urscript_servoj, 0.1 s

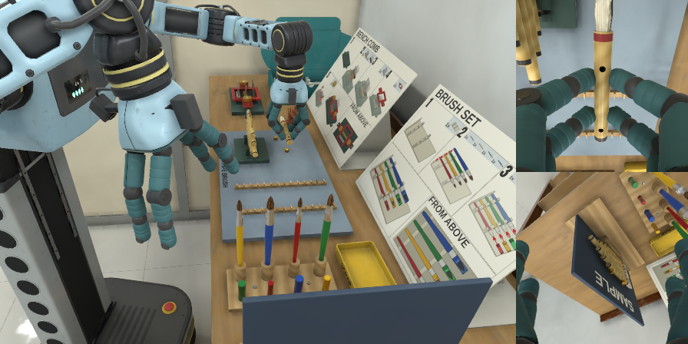R joints 113 79 -86 124 98 -99 -24, 410 -306 305, 26 0 -97, 33 94 9, 112, tips 19 -66 131, 19 66 131, -19 66 131, -19 -66 131. L joints 70 43 -69 99 76 -99 -114, 493 182 133, 1 0 -100, 97 25 1, 7, tips 19 12 130, 19 -12 130, -19 -12 130, -19 11 130. Torso joints 687. Base. Camera 532 -643 583, -11 81 -57, 99 14 2
servoj([1.9780, 1.3860, -1.4989, 2.1708, 1.7128, -1.7281, -0.4273]) # right
rq_move(0) # right
set_thumb([0.019, -0.066, 0.131]) # right
set_index([0.019, 0.066, 0.131]) # right
set_middle([-0.019, 0.066, 0.131]) # right
set_ring([-0.019, -0.066, 0.131]) # right
servoj([1.2253, 0.7467, -1.1973, 1.7202, 1.3258, -1.7264, -1.9839]) # left
rq_move(239) # left
set_thumb([0.019, 0.012, 0.130]) # left
set_index([0.019, -0.012, 0.130]) # left
set_middle([-0.019, -0.012, 0.130]) # left
set_ring([-0.019, 0.011, 0.130]) # left
set_torso([0.687])
set_base([0.000, 0.000, 0.0000])

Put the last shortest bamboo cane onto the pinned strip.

servoj([1.9781, 1.3853, -1.4990, 2.1712, 1.7117, -1.7286, -0.4263]) # right
servoj([1.2041, 0.9578, -1.1317, 1.9529, 1.4162, -1.7703, -1.9560]) # left
rq_move(255) # left
set_thumb([0.019, -0.001, 0.124]) # left
set_index([0.019, 0.008, 0.120]) # left
set_middle([-0.019, 0.007, 0.121]) # left
set_ring([-0.019, -0.009, 0.120]) # left
